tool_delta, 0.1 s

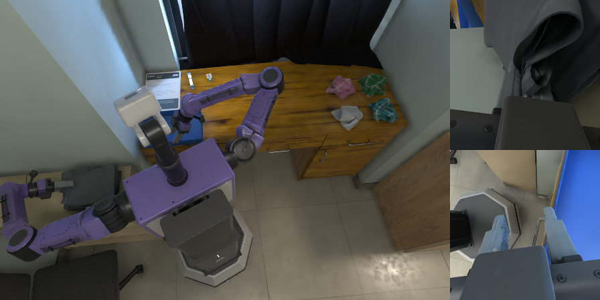R -283 1021 622, -52 82 -25, -44 0 90, 45. L -761 1093 418, 77 54 34, -52 84 -14, 14. Base. Camera 1179, -4 88 47, 100 4 0

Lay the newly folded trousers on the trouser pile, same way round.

R500500500 L502516507503499499494 B500500500
